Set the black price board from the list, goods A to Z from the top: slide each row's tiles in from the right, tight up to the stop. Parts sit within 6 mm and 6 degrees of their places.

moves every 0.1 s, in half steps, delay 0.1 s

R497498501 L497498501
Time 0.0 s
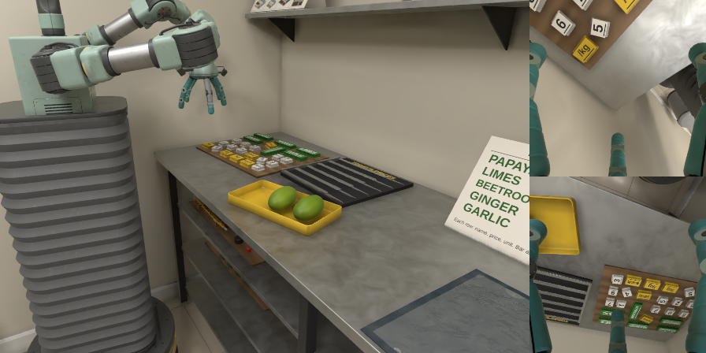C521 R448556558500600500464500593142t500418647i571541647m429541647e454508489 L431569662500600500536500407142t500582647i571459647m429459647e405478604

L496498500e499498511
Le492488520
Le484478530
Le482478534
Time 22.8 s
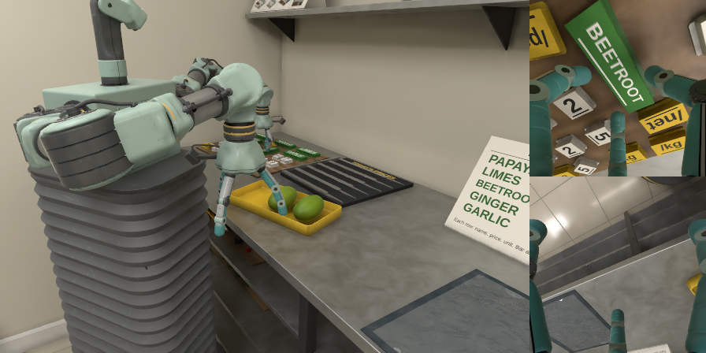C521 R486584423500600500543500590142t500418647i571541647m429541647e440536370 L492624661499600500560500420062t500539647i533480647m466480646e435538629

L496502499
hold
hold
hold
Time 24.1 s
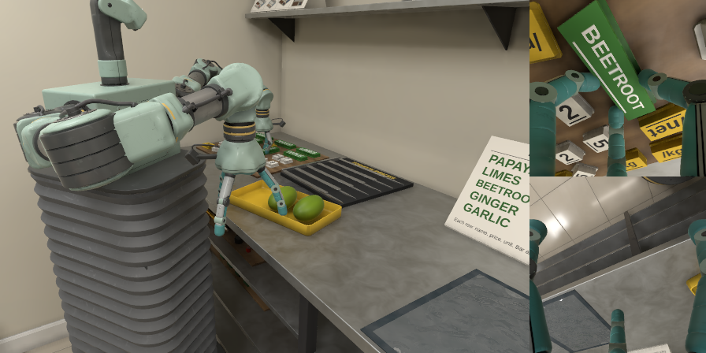C521 R486584422500600500543500590142t500418647i571541647m429541647e440536370 L492625661500600500560501420042t500532646i523485645m477484645e435538629

L504446499500488500500t500488497e497484497
L511438497500472497500t500489497m505508498e504482499
L527438495500448497500e518478495
L541440495500426497500i495508498e534486497
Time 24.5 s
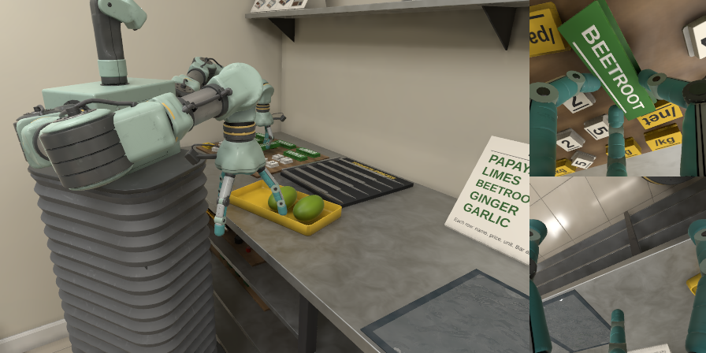C521 R486584422500600500543500590142t500418647i571541647m429541647e440536370 L494616660500600500567500426042t500532646i522485645m477485645e434535629

L558448492500414500500e552496495
L566458492500412500500i496509498m504509498e562502493
L564468492500426500500e562510493
L552478492500442500500
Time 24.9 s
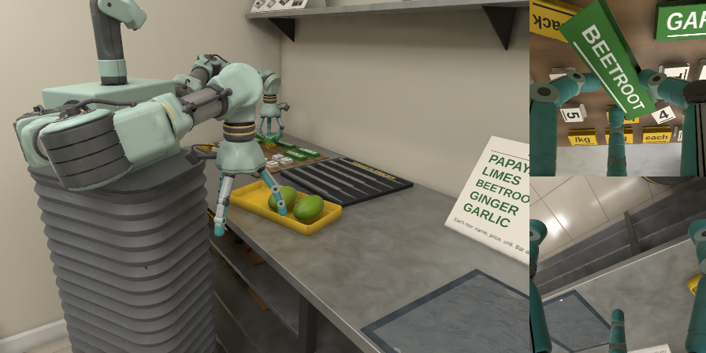C521 R486584422500600500543500590142t500418647i571541647m429541647e440536370 L504608659500600500595500468042t500532647i522485645m477485646e443534628

L530486495500466500500
L511492497
hold
hold
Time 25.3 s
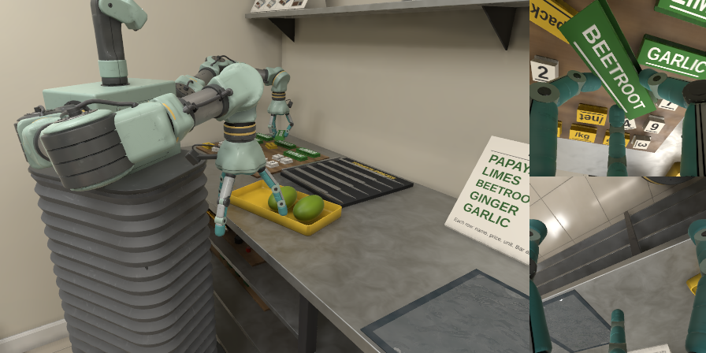C521 R486584422500600500543500590142t500418647i571541647m429541647e440536370 L509606659499600500599501488042t500532647i522485645m477486646e447535627

Li497509498m503509497
hold
B506498494
B515495485
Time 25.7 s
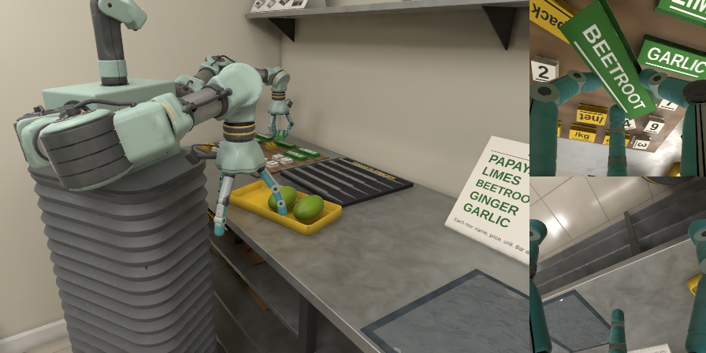C521 R486584422500600500543500590142t500418647i571541647m429541647e440536369 L510606659500600500599500487042t500533647i523486646m477486645e448535627

B527490473
B537486463
Lt500487496i498508498m502509498 B546483454
B552480447
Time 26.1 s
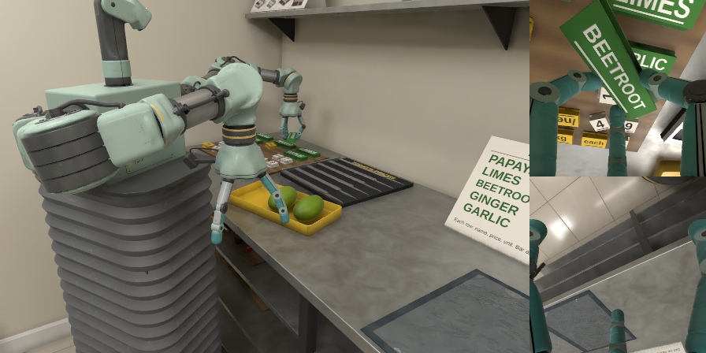C521 R488584408500600500550500587142t500418647i571541647m429541647e438536355 L530606641500600500598500479042t500533647i523486646m477486645e470535611

B557478443
B558477441
B558478441
B554479444
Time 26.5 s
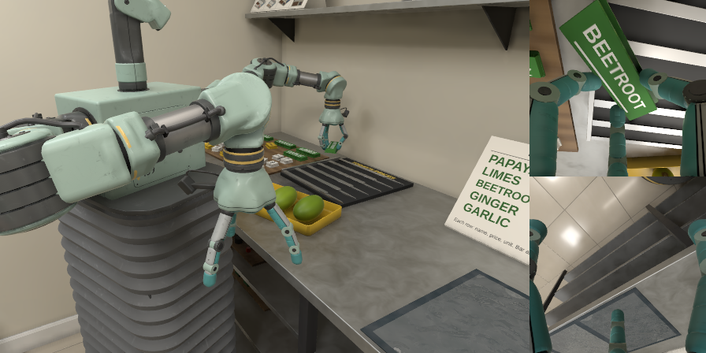C521 R490585376500600500563500578142t500418647i571541647m429541647e432536333 L568606600499600500593501464042t500533647i523486646m477486645e504535580

B550481449
B542484457
B533488467
B521492478
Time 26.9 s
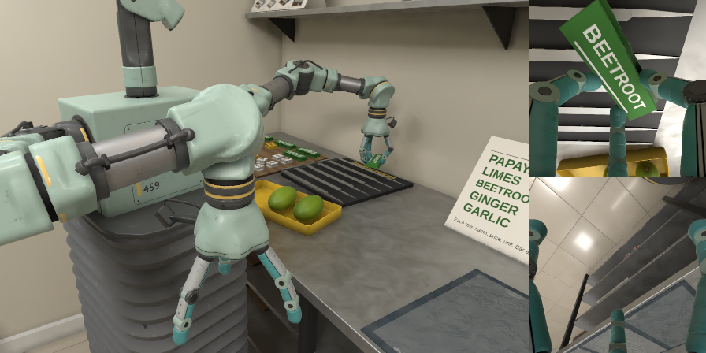C521 R487584352500600500572500570142t500418647i571541647m429541647e426536319 L593606565500600500588501453042t500533647i523486646m477486645e523535558

B510496489
L495498507499500497500
hold
hold
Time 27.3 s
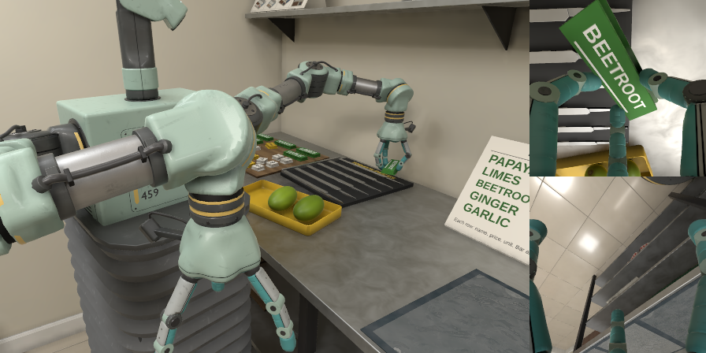C521 R485584345500600500574500567142t500418647i571541647m429541647e423536314 L599606553500600500586500450042t500533647i523486646m477486645e529535549

L500496494500500500500
hold
L498496495
hold
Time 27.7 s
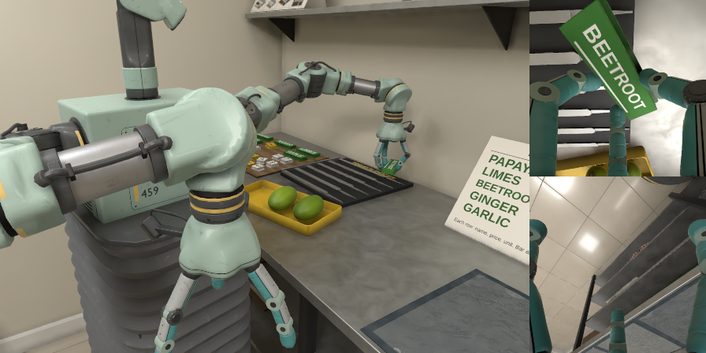C521 R486584345500600500574500567142t500418647i571541647m429541647e423536314 L599606554500600500586500450042t500533647i523486646m477486645e529535549

hold
hold
hold
hold
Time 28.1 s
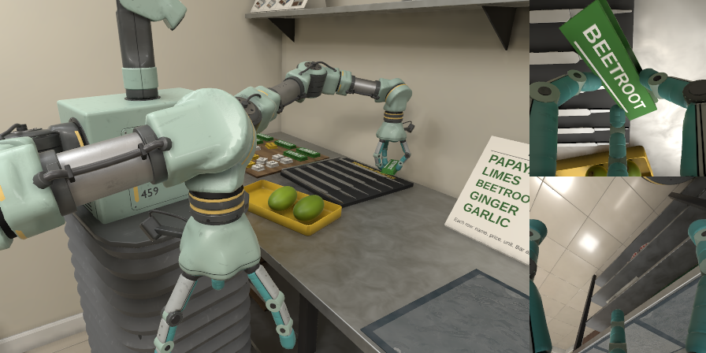C521 R485584345500600500574500567142t500418647i571541647m429541647e423536314 L599606554500600500587500450042t500533647i523486646m477486645e529535549

E501499
E513490
E532476
E546466
